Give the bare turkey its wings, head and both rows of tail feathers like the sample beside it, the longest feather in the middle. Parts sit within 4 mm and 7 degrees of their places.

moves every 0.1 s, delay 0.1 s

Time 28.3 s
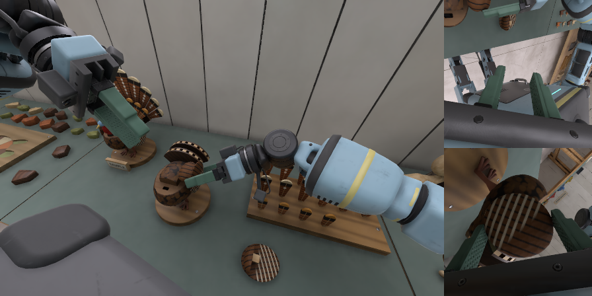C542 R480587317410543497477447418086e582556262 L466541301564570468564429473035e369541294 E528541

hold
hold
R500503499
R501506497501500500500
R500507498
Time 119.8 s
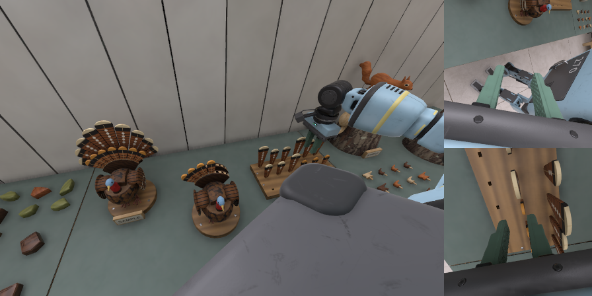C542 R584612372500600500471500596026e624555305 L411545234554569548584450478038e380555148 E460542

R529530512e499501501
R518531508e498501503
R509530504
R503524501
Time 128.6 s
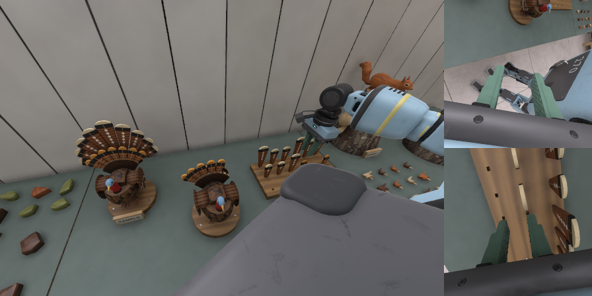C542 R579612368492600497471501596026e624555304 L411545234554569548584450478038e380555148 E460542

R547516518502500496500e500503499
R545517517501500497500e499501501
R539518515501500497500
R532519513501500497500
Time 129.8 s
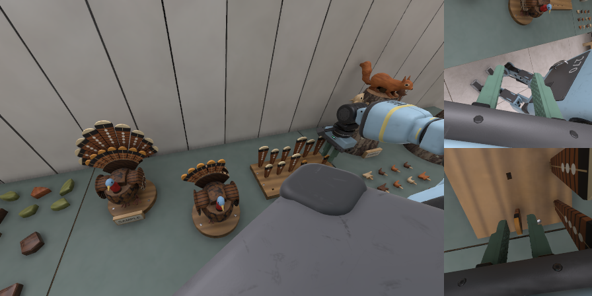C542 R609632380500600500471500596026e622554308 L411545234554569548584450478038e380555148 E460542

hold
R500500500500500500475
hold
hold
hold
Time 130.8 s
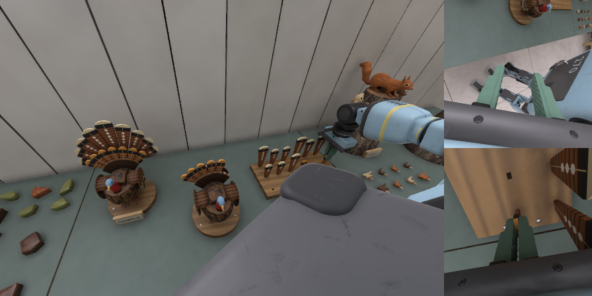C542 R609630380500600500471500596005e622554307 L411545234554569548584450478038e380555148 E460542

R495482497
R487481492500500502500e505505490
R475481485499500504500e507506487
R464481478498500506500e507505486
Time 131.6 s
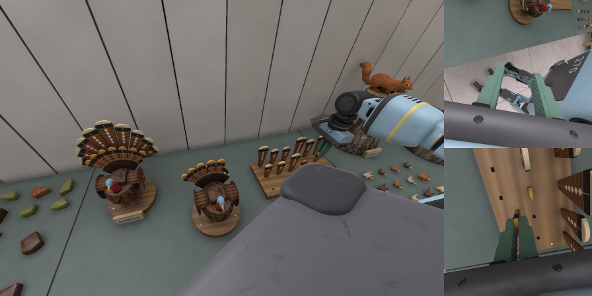C542 R585614365487599496471500596005e627558298 L410545234554569548584450478038e380555148 E460542

R451484474497500508500e501502498
R450482476497499508500e498501504
R450482478497499508500e497500507
R449483480498500509500e495498510
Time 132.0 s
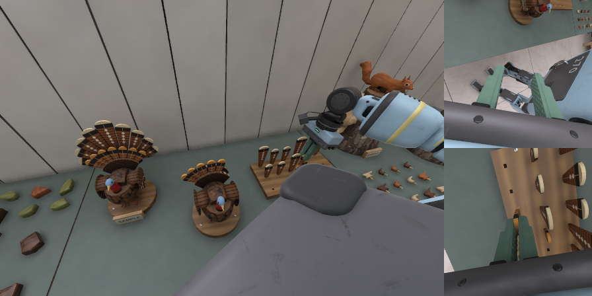C542 R564606354476597492471500596005e627558299 L411545234554570548584450478038e380555148 E460542

R449483482498500509500e493496514
R448482484497500508500e492493518
R448482486497500508500e488492522
R447482488498500508500e486491524
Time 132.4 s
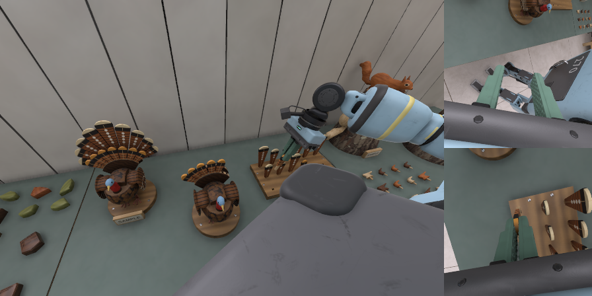C542 R542599346465593489471501596005e623556306 L411545234554569548584450478038e380555148 E460542

R447482489498500508500
R448484489497500508500
R449485491498500508500
R454489491498500507500
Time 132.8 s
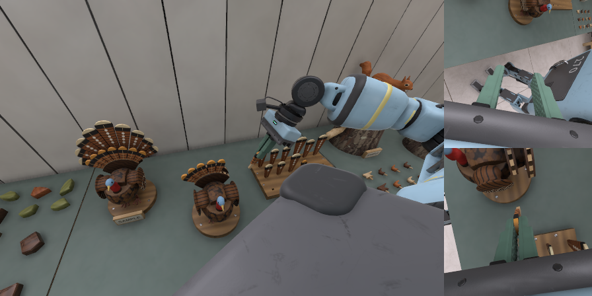C542 R519592341455588486471501596005e615549318 L411545234554570548584450478038e380555148 E460542

R462493492499500506500
R472499495499500504500
R483505497
R491506498500500501500
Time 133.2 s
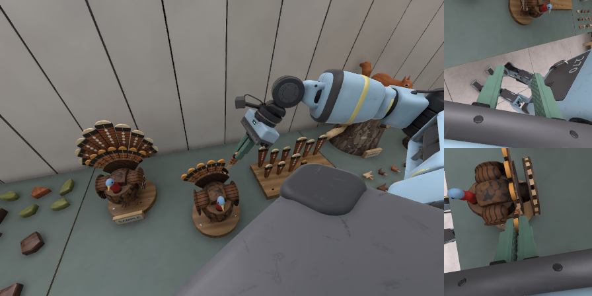C542 R507591338450585484471501596005e608546324 L411545234554570548584450478038e380555148 E460542

R496504499
hold
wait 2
R500500500
hold
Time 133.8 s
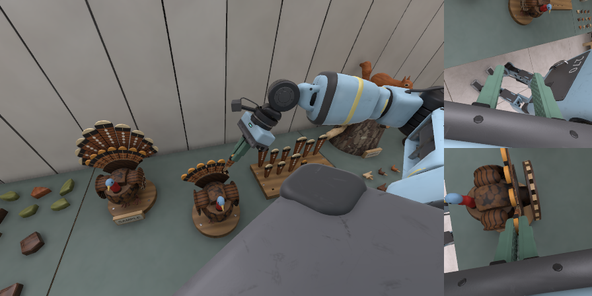C542 R505592338450585484471501596005e607546325 L411545234554569548584450478038e380555148 E460542

R499501499
R498503499499499501500
R497504499
R497504499
R497503499
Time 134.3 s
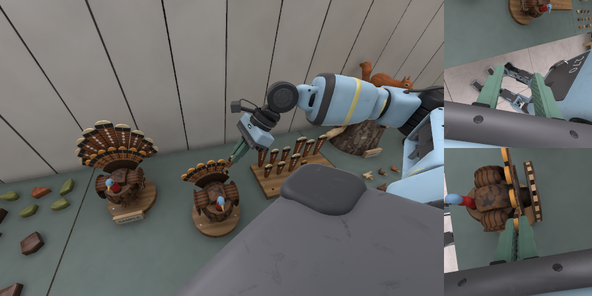C542 R505593338449584483470501595005e607545325 L411545234554569548584450478038e380555148 E460542

R498503499
hold
R499501500
hold
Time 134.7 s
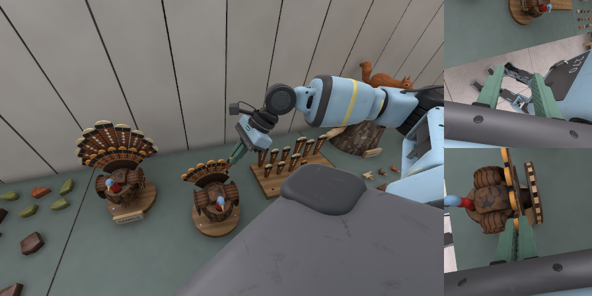C542 R504594337449584483470501595005e606545326 L411545234554569548584450478038e380555148 E460542

R500500500
R500501500
R498504499
R495508498
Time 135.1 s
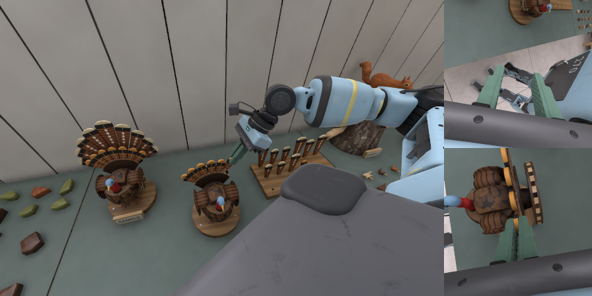C542 R503595337449584483470501595005e606545326 L411545234554569548584450478038e380555148 E460542

R495508499
R496506499500500500512
R498503500
hold
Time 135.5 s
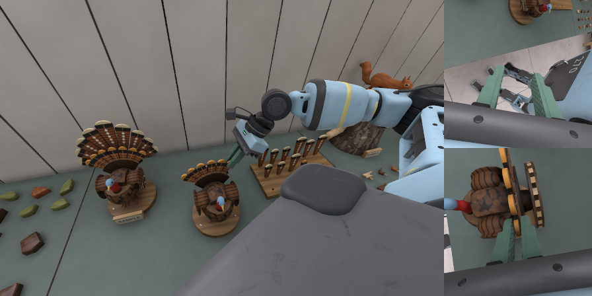C542 R502598337449584483470501595017e605545327 L411545234554569548584450478038e380555148 E460542

R500500500
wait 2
R503495501
R506491502
R510488504
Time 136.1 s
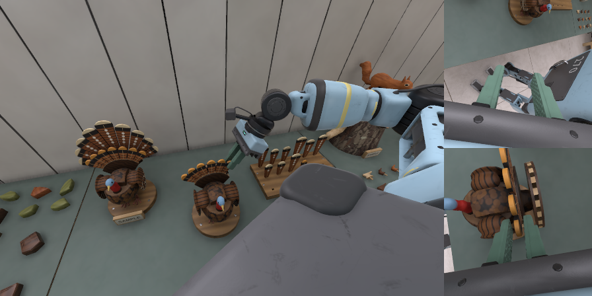C542 R503596337449584483470501595017e606545326 L411545234554569548584450478038e380555148 E460542

R515489506500500499505
R523497511500500498500
R531507516501501497504
R537517520501501496500
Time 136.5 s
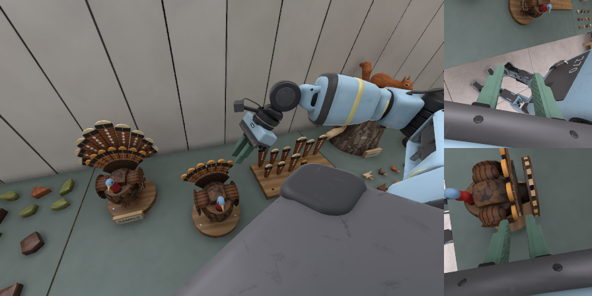C542 R510594341451585484470501596026e611548322 L411545234554569548584450478038e380555148 E460542

R540523522501500496500
R541527523502500496500e513510484
R540528523502500496500e510510486
R538529522501500496500e507508489
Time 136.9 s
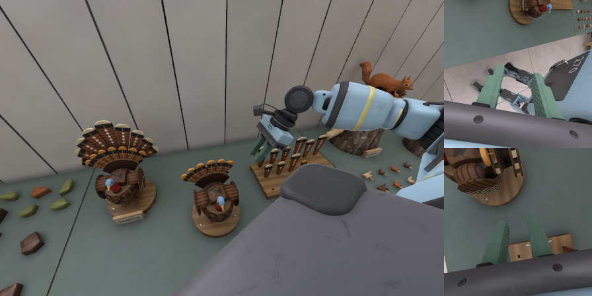C542 R528603350455588486471501596026e617551315 L411544234554569548584450478038e380555148 E460542

R534527521502500496500
R528527517502500496500
R522527513
R512522508501501498500
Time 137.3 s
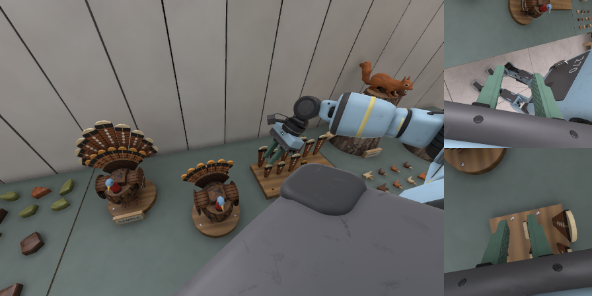C542 R540615358460591487471500596026e618553313 L411545234554569548584450478038e380555148 E460542

R503520503
R497517500
R495514499
R496508499
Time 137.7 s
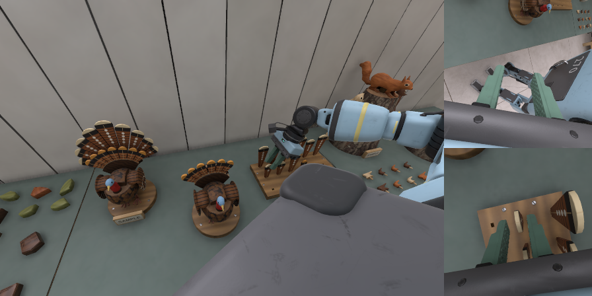C542 R542624360461591488471500596026e617552315 L411545234554569548584450478038e380555148 E460542

R498503500500500500500
hold
hold
R500500500500500500474
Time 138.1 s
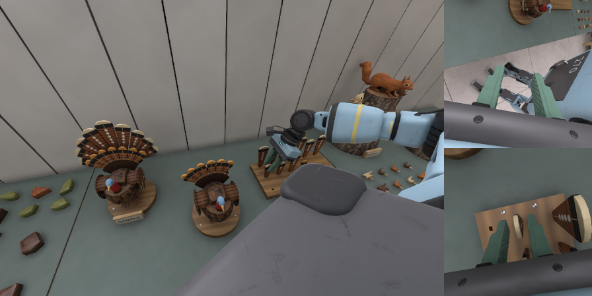C542 R541626360461591488471500596026e616552316 L411545234554569548584450478038e380555148 E460542

hold
hold
hold
R500499500
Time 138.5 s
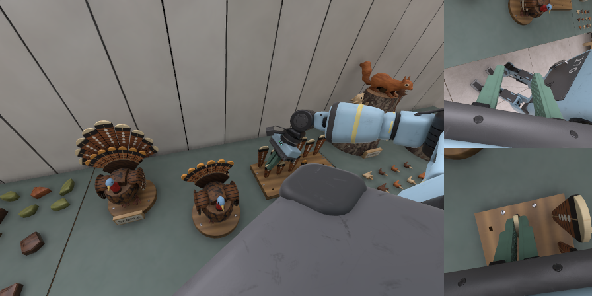C542 R541626360461591488471500596005e616552316 L411545234554569548584450478038e380555148 E460542

R500494500
R500488500
R497482499500500499500
R493477497500500498500
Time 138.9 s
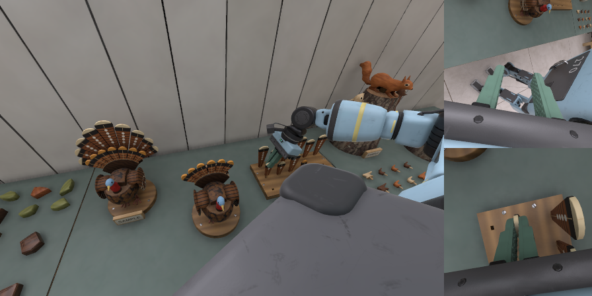C542 R541621360462592488471500596005e617552315 L411545234554569548584450478038e380555148 E460542

R484471495501500495500
R476467493502500492500
R469464491503500490500
R466464490503500490500
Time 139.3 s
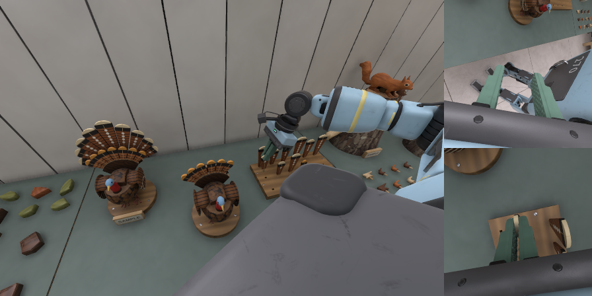C542 R533609358470595491472500596005e615550318 L411545234554570548584450478038e380555148 E460542

R465464489503499489500
R465464489503499489500e466476529
R465464489503500489500e461472527
R465464489503500489500e457471525
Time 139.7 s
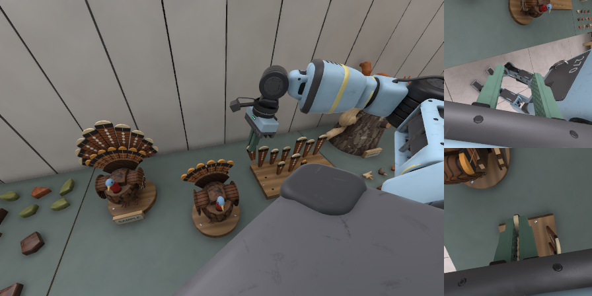C542 R517591352488599497471500596005e598539332 L410545234554570548584450478038e380555148 E460542

R463467489503500488500e450469522
R461469488503500488500e444468519
R458475487503500487500e438469515
R456483486503500486500e432471510
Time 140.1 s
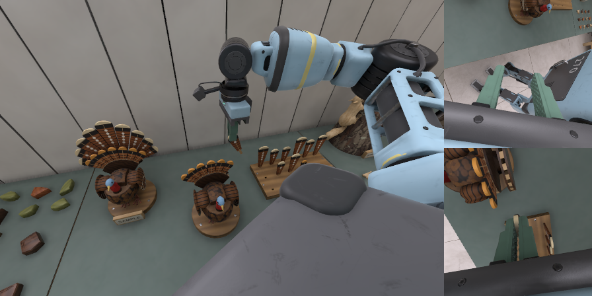C542 R500578347507600502471500596005e573526340 L411545234554570548584450478038e380555148 E460542

R454492486504500485500e429477505
R453500485504500485500e425482499
R454510485504499486500
R455516486504499487500
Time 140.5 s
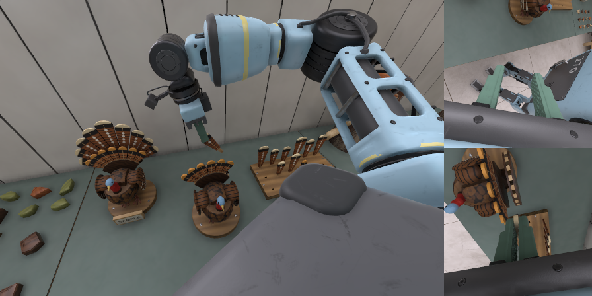C542 R480577340529595508471501596005e542518339 L411545234554570548584450478038e380555148 E460542

R458522487504500487500
R459525487504500487500
R461527487504500487500
R462528487504499487500e438522471
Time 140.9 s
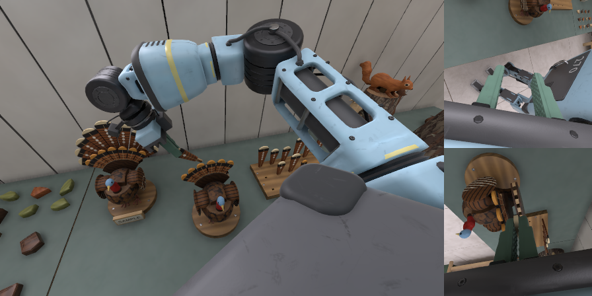C542 R463588334547587513472501596005e512525332 L411545234554570548584450478038e380555148 E460542

R468526489503499489500
R475524492503500491500
R486522496503500493500
R496520498502499494500
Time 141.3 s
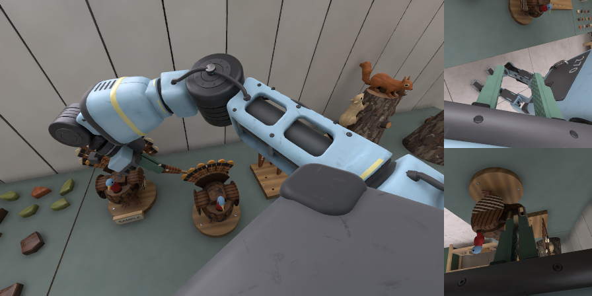C542 R452597331559579517472501596005e496533322 L411545234554570548584450478038e380555148 E460542

R504514501
R509510503500500499500
R508505503
R504503501
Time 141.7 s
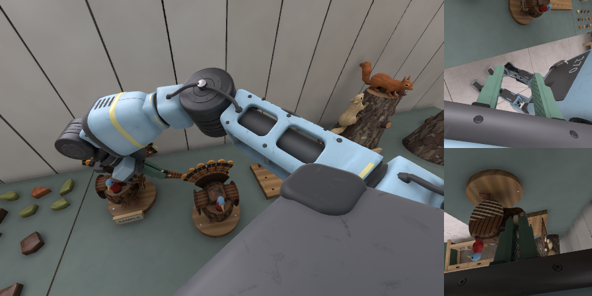C542 R454603331562577518471501596005e494538321 L411545234554569548584450478038e380555148 E460542

hold
hold
hold
hold
R502500502
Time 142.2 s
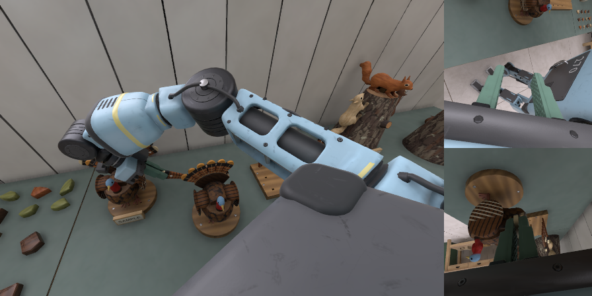C542 R454603331562577518471501596005e494538321 L411545234554569548584450478038e380555148 E460542

R503500503
R504501502
R504502501
R504502501
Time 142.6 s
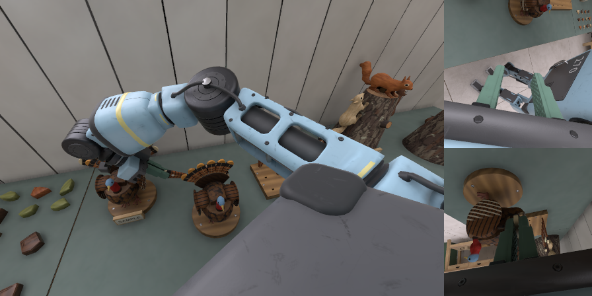C542 R456604332562577518471501596005e496538322 L411545234554569548584450478038e380555148 E460542

R504501501
R503501501
hold
R500500500
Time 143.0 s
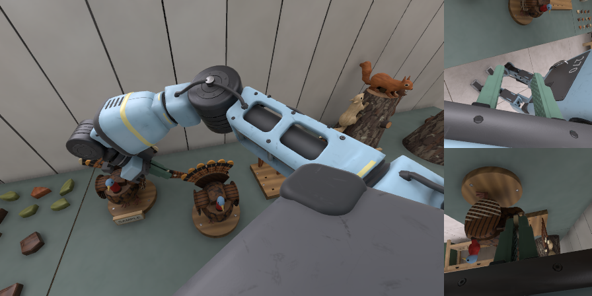C542 R457604333562577518471501596005e497538323 L411545234554569548584450478038e380555148 E460542

hold
R500500500
R504502501
R508504502e505497504
R509504503
R506503502500500500512
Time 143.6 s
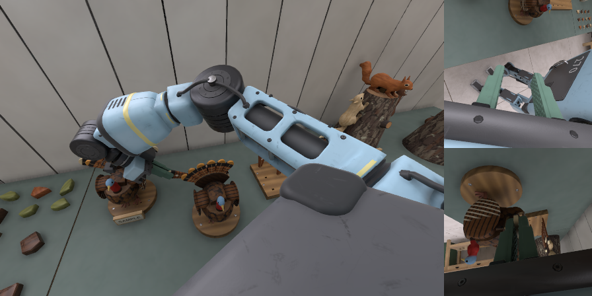C542 R459605333562577518471501596005e498537325 L411545234554569548584450478038e380555148 E460542

hold
R501500500
hold
hold
R500500500
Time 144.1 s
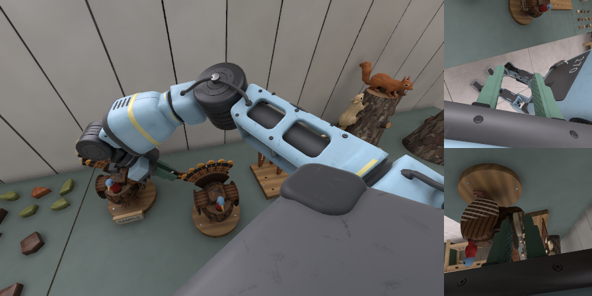C542 R460606334562577518471501596017e499537325 L410545234554569548584450478038e380555148 E460542

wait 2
R497496499
R493491498
R492488498
R495487500500500501503
R506488505499500505500
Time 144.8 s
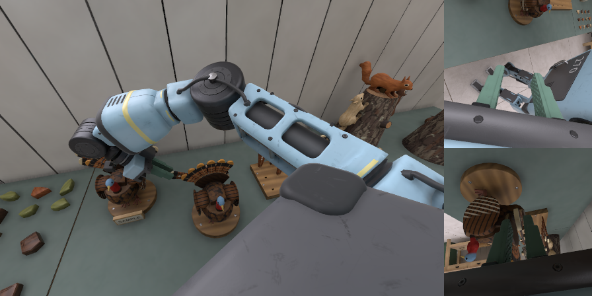C542 R458603333562577518471501596017e498536324 L410545234554569548584450478038e380555148 E460542

R518490510498500508506
R532493517497500511500e549480528
R540495520496500513500e560483530
R544496521496500514500e569488528
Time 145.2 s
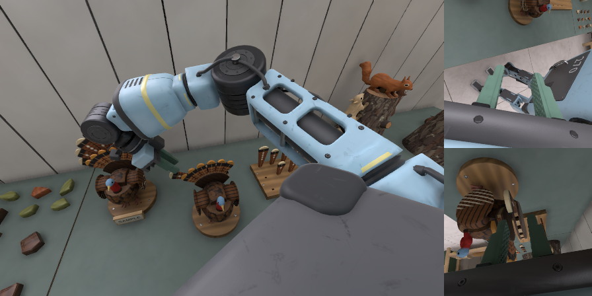C542 R467598338551585515471500596026e517528335 L411545234554569548584450478038e380555148 E460542

R545498520496500514500e572493522
R545499521496501514500e571496515
R546500521496501514500
R546501521496500513500
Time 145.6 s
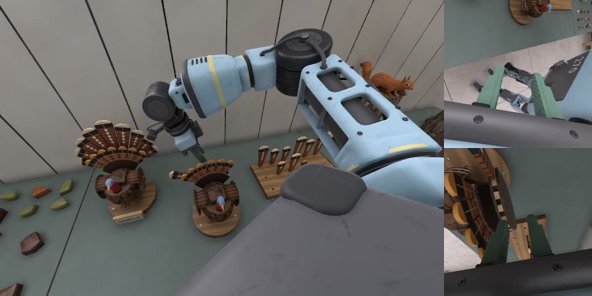C542 R484597346534593510471500596026e540526342 L411545234554569548584450478038e380555148 E460542

R546504521496500513500
R545505521496500514500
R545507521496500514500
R546509521496500513500
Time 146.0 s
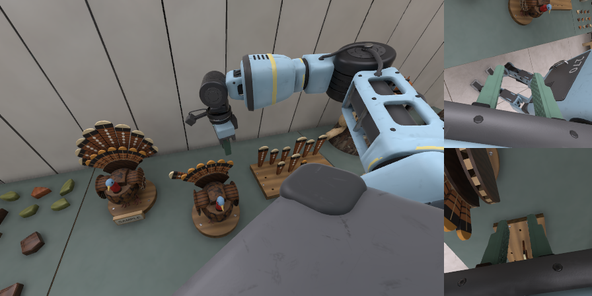C542 R506599357511599503471500596026e579534340 L410545234554569548584450478038e380555148 E460542

R546510520496501513500
R544512520497501513500
R544513520497500513500
R544514520496500513500
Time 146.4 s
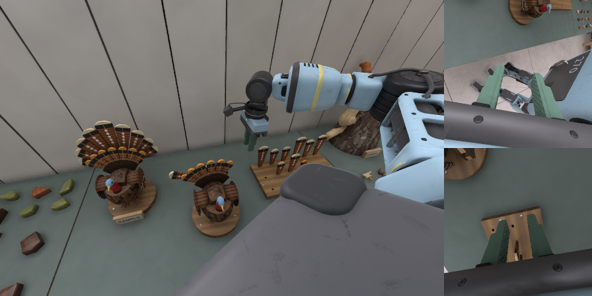C542 R525604366491600497471500596026e601544330 L410545234554569548584450478038e380555148 E460542

R544515520496500513500
R542516519497500513500
R538516518497500512500
R531516515497500510500
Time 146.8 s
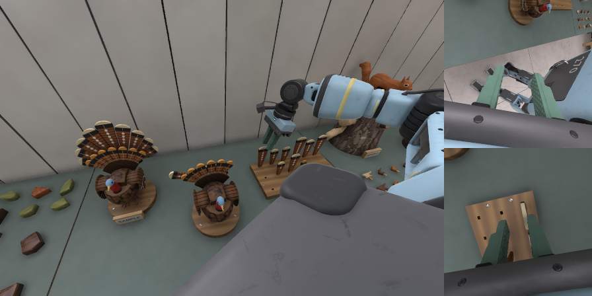C542 R541610374474596492471500596026e610548323 L410545234554569548584450478038e380555148 E460542

R523516511498500508500
R513516507499500505500
R504517503500500503500
R497516500
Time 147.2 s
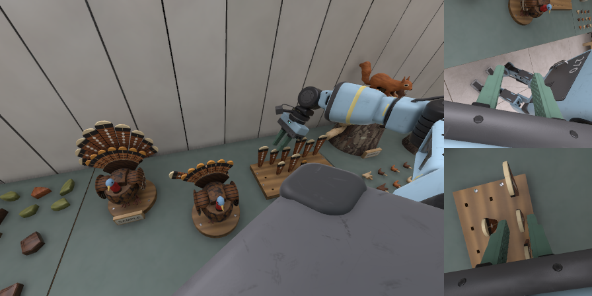C542 R552618379461592488471500596026e612549321 L410545234554569548584450478038e380555148 E460542

R495514499
R495508499
R498504499
hold
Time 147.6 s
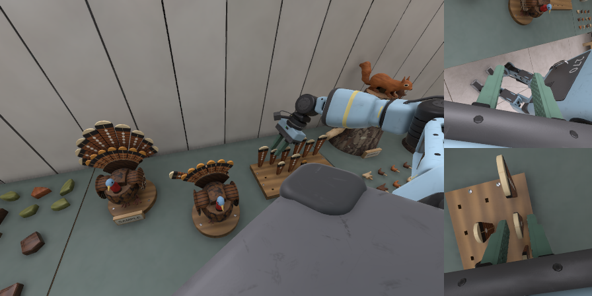C542 R550623379461591488471500596026e611550322 L410545234554569548584450478038e380555148 E460542

R500500500
hold
hold
R500500500500500500474
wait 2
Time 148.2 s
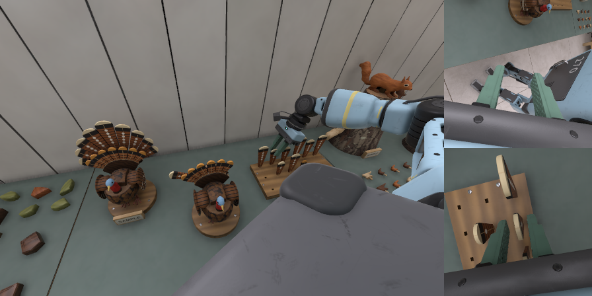C542 R550623379461591489471500596022e611550322 L410545234554569548584450478038e380555148 E460542

hold
hold
hold
R500497500
R500490500
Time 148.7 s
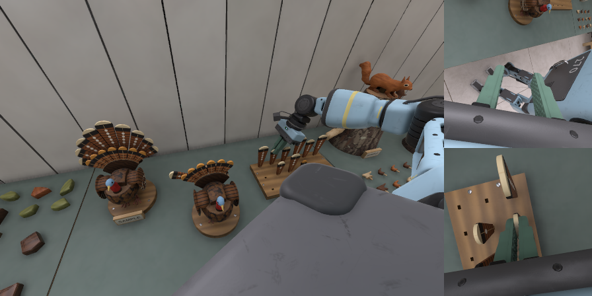C542 R550623379461591488471500596005e611550322 L410545234554569548584450478038e380555148 E460542

R499479500
R499466500
R497456499
R494449498500500499500
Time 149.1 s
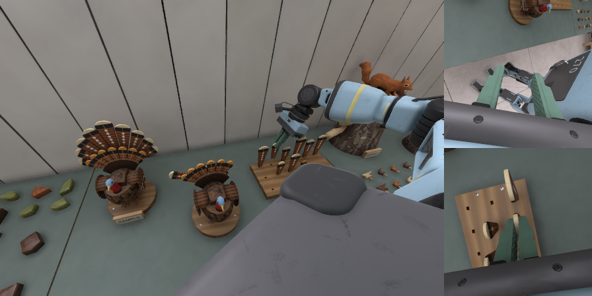C542 R550609379461591489472500596005e613549320 L410545234554569548584450478038e380555148 E460542

R489448496500500497500
R483449495500500496500
R474454494501499494500
R466462492502499492500
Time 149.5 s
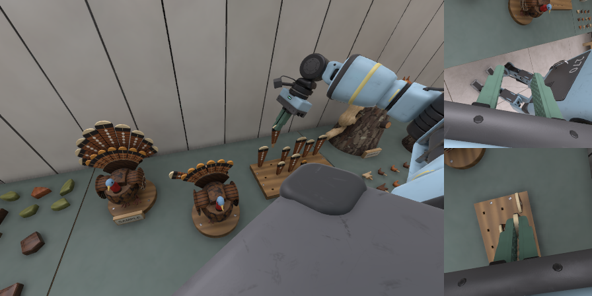C542 R542587377467594490471500596005e610546323 L410545234554569548584450478038e380555148 E460542

R458470490503500491500
R453481488503500490500e471482524
R451488487502500489500e466479523
R451491487503500489500
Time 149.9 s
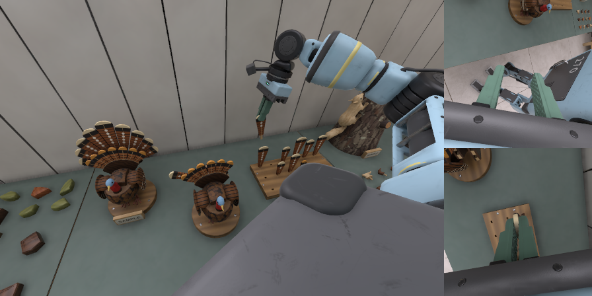C542 R523577371481598494471500596005e597539332 L410545234554570548584450478038e380555148 E460542

R450494484503500489500
R450496482503500489500
R451499480503500489500e450480516
R452502479503500489500
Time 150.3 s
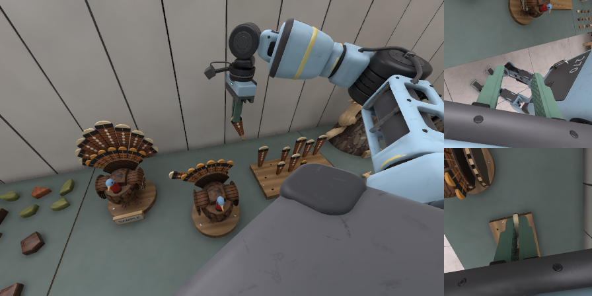C542 R502576363499600499471500596005e576531340 L410545234554570548584450478038e380555148 E460542

R453504477503500489500
R454508475503499489500
R456510474503499490500
R457513472503500490500e443495498
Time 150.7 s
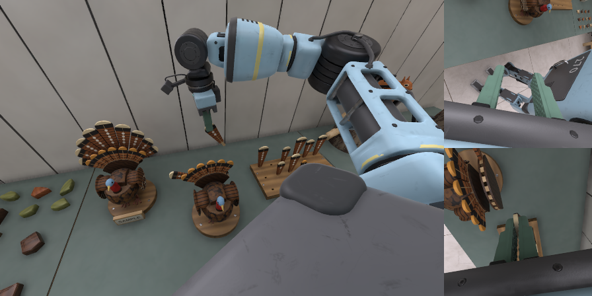C542 R485578354513599504471500596005e558527343 L410545234554570548584450478038e380555148 E460542

R459514472503500490500e441494493
R459514471502500490500
R461514472502500491500
R466515475503500491500
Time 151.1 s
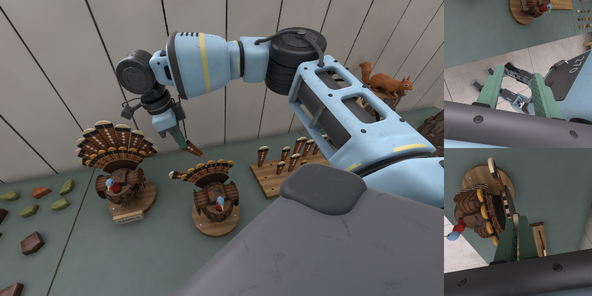C542 R467584341528596508471501596005e532525340 L410545234554570548584450478038e380555148 E460542

R473514479502500492500
R480512484502500494500
R490511490501500497500
R499511496501500498500
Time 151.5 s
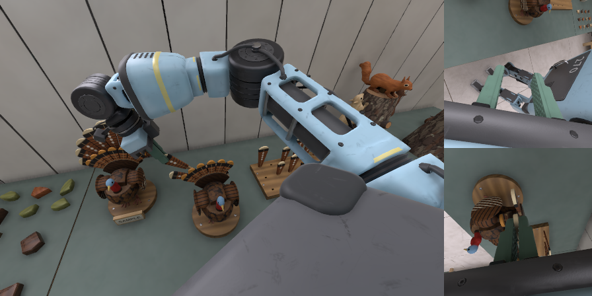C542 R456590333539592511471500596005e512529333 L410545234554570548584450478038e380555148 E460542

R503508500e500501500
R503504501e501498500
hold
hold
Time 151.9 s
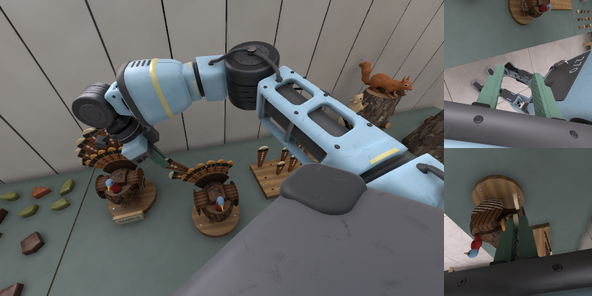C542 R457593333539591512471500596005e511530333 L410545235554569548584450478038e380555148 E460542

hold
hold
R502501501
R504503502
R505505502
